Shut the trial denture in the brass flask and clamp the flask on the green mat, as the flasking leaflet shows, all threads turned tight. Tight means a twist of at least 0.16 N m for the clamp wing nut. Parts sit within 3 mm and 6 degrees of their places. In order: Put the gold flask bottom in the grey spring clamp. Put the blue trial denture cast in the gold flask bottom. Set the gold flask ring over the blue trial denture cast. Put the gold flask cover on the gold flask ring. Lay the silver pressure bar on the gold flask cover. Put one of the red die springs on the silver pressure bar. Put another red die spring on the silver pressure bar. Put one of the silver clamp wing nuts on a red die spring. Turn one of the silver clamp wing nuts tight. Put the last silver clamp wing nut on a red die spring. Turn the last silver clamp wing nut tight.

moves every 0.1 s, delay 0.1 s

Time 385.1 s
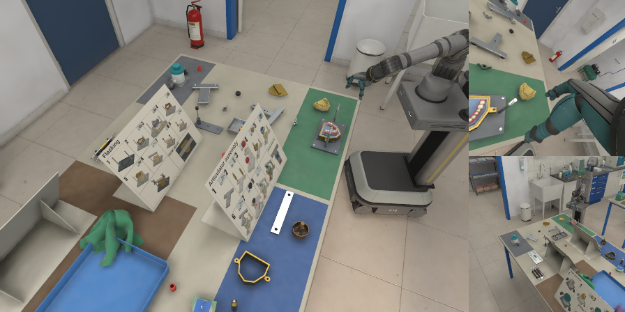C551 R626709508500600500466500594073t513496605i517581607m504583605e711657507

B492546433
B493541440
B493536447
B494530456
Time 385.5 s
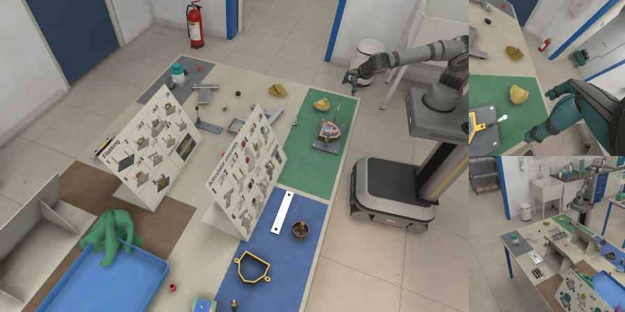C551 R622709515500600500484500599073t513496605i517581607m504583605e707657498

B495524465
B496517475
B498510485
B499505494
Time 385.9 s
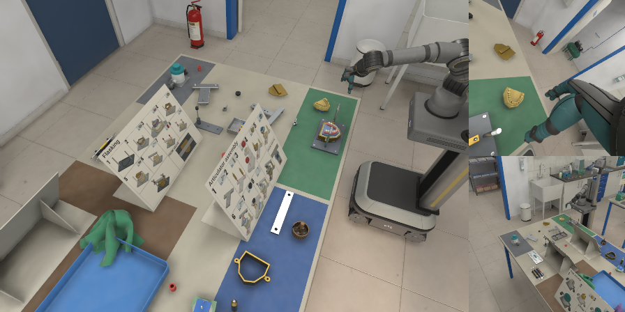C551 R621709518500600500493500600073t513496605i517581607m504583605e704657494

B500504499
B501508500
B502515500
B503522500
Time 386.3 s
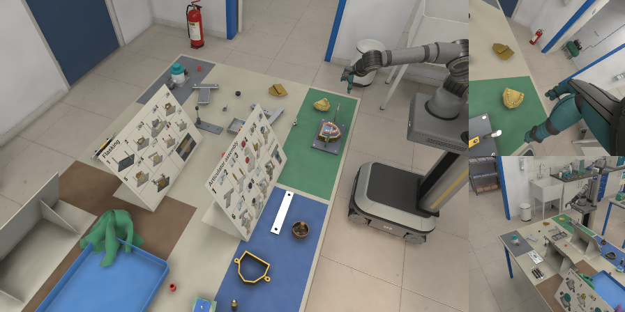C551 R620709517500600500494500600073t513496605i517581607m504583605e702657491

B504527500
B505533500
B505538500
B506544500
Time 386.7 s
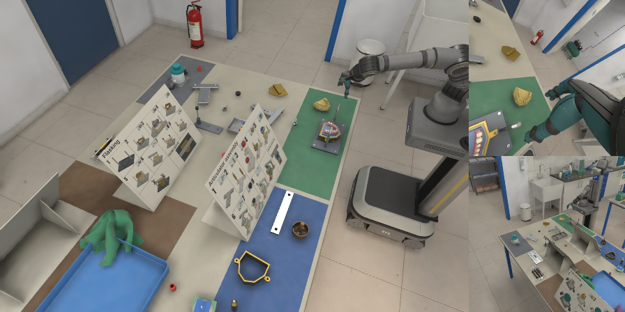C551 R614709507500600500494500600073t513496605i517581607m504583605e695657480

B507548500
B508553500
B508557500
B508562500
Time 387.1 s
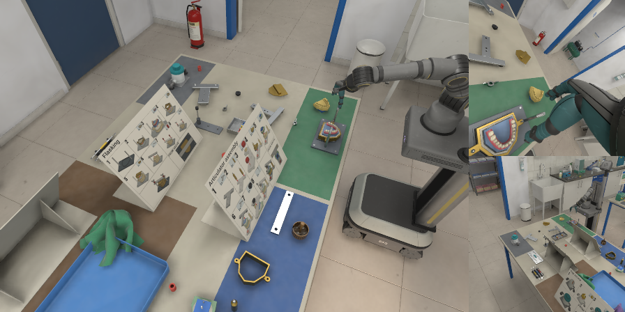C551 R603709489500600500494500600073t513496605i517581607m504583605e684657462

B509565500
B509568499
B510571499
B510574500
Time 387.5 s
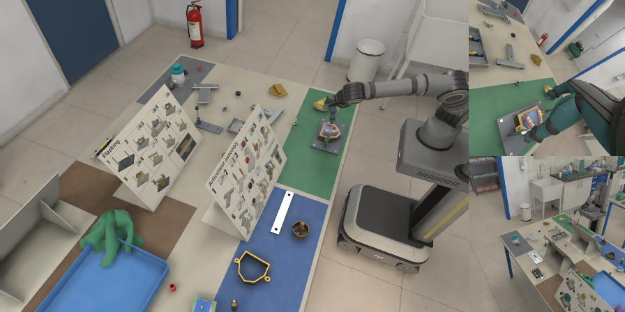C551 R589709466500600500494500600073t513496605i517581607m504583605e669657438

B510575500
B510576500
B511577499
B511578499
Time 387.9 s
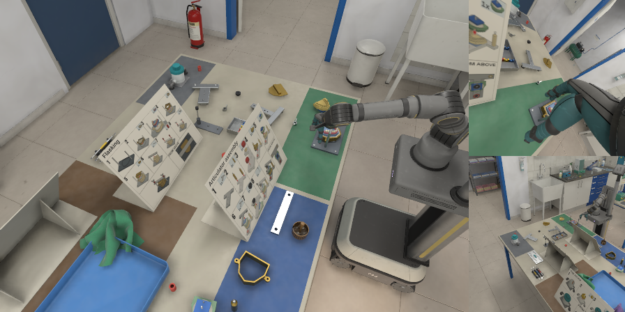C551 R573709439500600500494500600073t513496605i517581607m504583605e653657412

B511578500
B510578500
B510577500
B510575500
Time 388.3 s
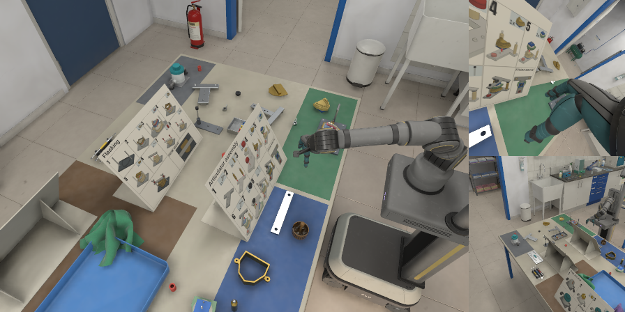C551 R555709412500600500494500600073t513496605i517581607m504583605e636657384

B511573500
B510570499
B509568499
B509565500
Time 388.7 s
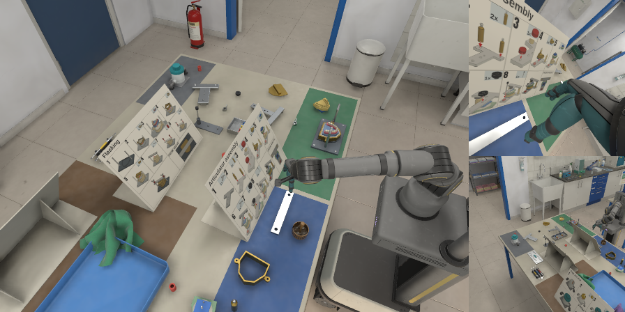C551 R539709387500600500495500600073t513496605i517581607m504583605e621657359

B509561500
B508556500
B507552500
B506548500
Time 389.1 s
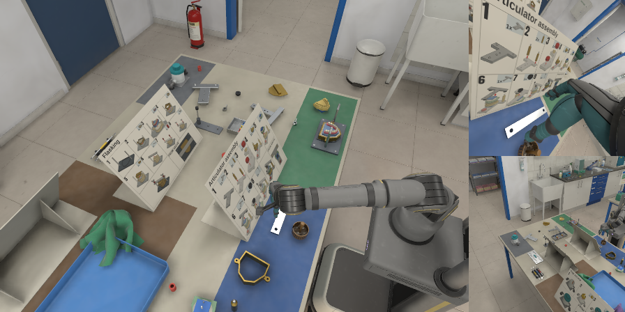C551 R526709366500600500495500600073t513496605i517581607m504583605e608657339

B506543500
B505538499
B504532499
B504526500
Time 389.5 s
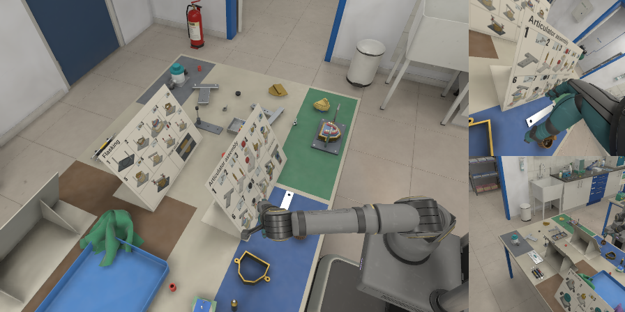C551 R517709351500600500495500600073t513496605i517581607m504583605e599657325

B503520500
B502515500
B501509500
hold
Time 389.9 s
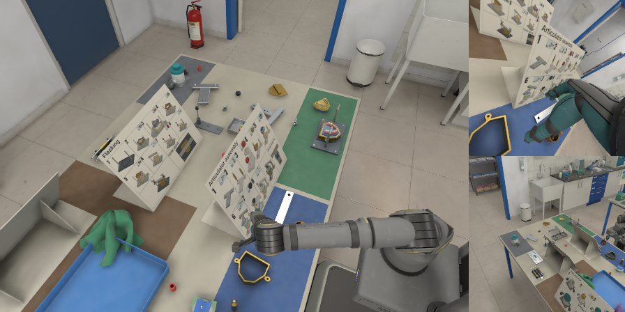C551 R513709344500600500495500600073t513496605i517581607m504583605e596657320

hold
hold
hold
R499510494500505500500t500497500i500504499m500503500
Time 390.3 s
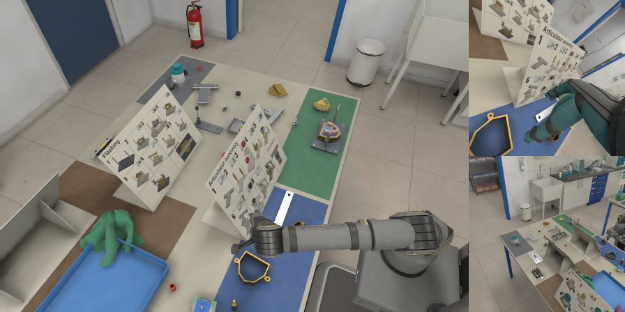C551 R513709344500600500495500600073t513496605i517581607m504583605e596657319

R498521488500510500500t500492498i500510497m500509499
R496534480500516500500t500486495i500514494m500514496
R495542475500520500500t500484492i500515492m500513494
R496546474500521500500t500483490i500516490m500516490
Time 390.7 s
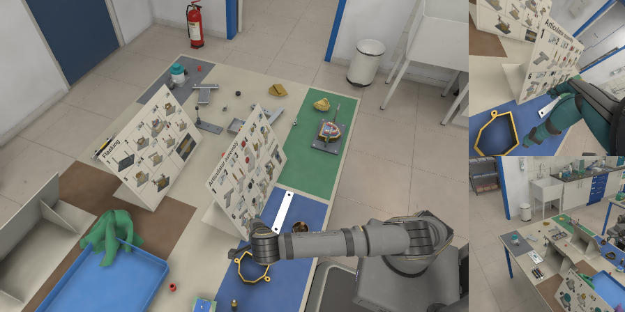C551 R512716340500600500506500600080t513486602i517591603m504594603e591664317

R497547476500521500500t499489492i500513491m500511492
R498544482500518500500i501510492m500507495
R499539490500514500500t500498498
R500535496500509500500i501505495
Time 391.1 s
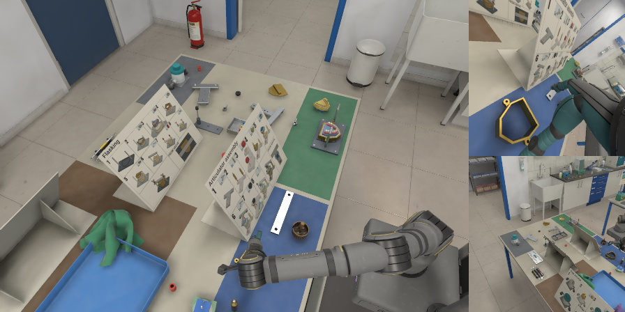C551 R511730332500600501528499596080t512473593i518605596m504606594e583675314

R500530499i500501498
R500521500
hold
hold
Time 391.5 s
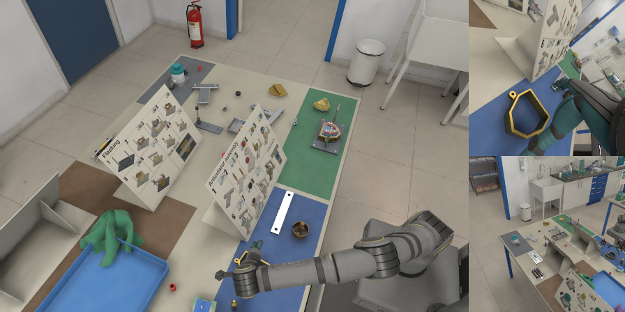C551 R511740331500600501533499594080t512472593i518606593m504606594e582679314

hold
hold
R501511502499500501500
R501522502
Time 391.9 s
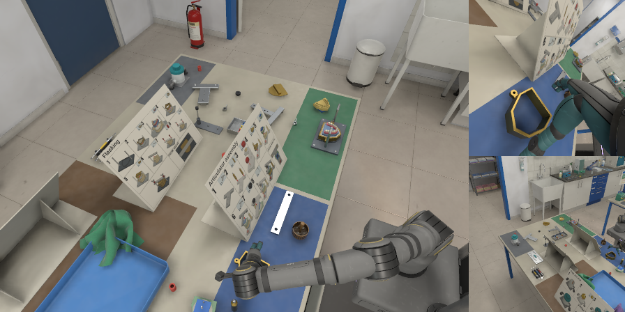C551 R511741331500600500533500594080t512472593i518606593m504607594e582679314

R501528502
R500527501
R500523501
R500519501
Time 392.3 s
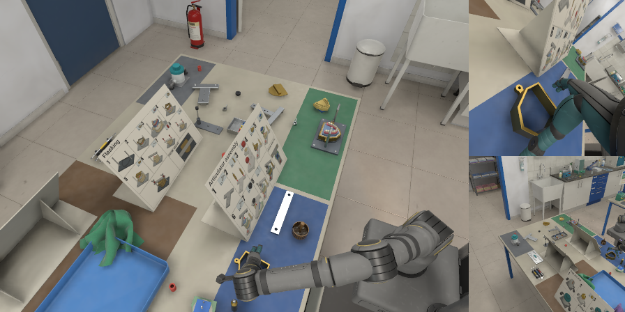C551 R511749332500600500533500594080t512472593i518606593m504607594e581682313

R500515501
R500512501
R500508501
hold
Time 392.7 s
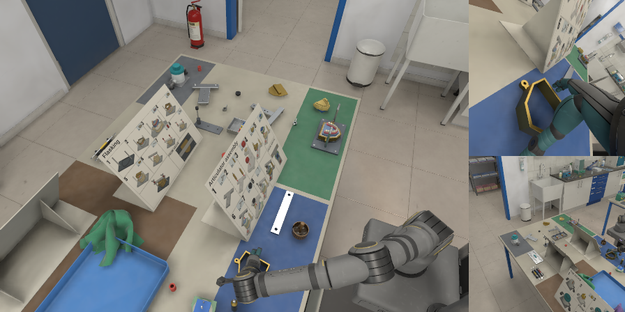C551 R511754332500600500533500594080t512472593i518606593m504607594e580684313

hold
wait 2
Rt500505504i500495504m500495504
hold
Rt500504503i500495504m500495504
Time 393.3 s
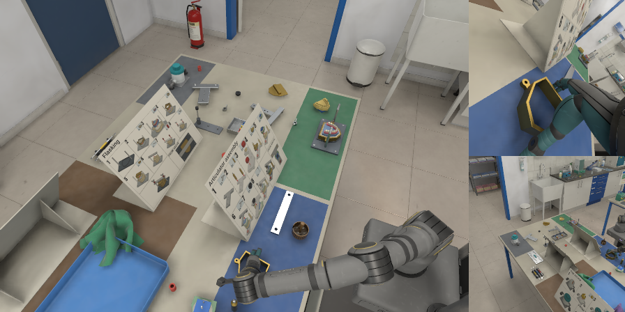C551 R511754332499600500533500594080t512474595i518604595m504604596e580684313

Rt500502501i500495504m500495504
Rt500502501i500494504m500495504
Ri500498501m500494503
Rt500503502i500499500m500493503
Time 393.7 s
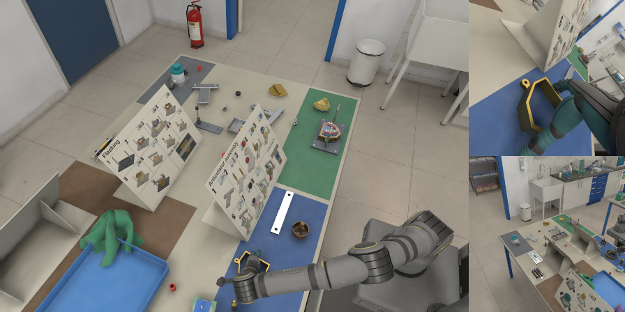C551 R511754332499600500533500594080t512478597i518599599m504598601e580684313

Rt500503502m500494503
Rt500504502m500495503
Rt500504502m500501500
Rm500501499
